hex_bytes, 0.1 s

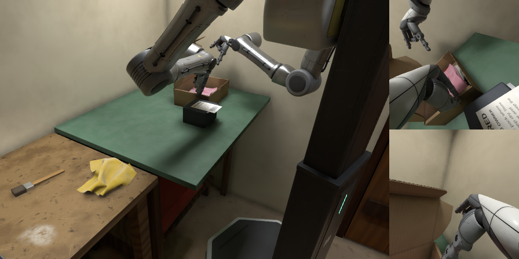R 112 334 1380, -57 76 31, -21 -50 84, 72, tips 9 -10 133, 17 108 136, 6 47 80, -11 44 72. L 33 457 1140, -13 99 7, -46 1 -89, 0, tips 17 -41 134, 18 -59 135, 7 -48 71, -11 -46 63. Base. Camera 1350, 1 50 87, 100 -3 0

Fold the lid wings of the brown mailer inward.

7FC81181C8028028114E0800800800800800800800800800800800800800800800800800800FFF800800800800800800800800800800800800800800800
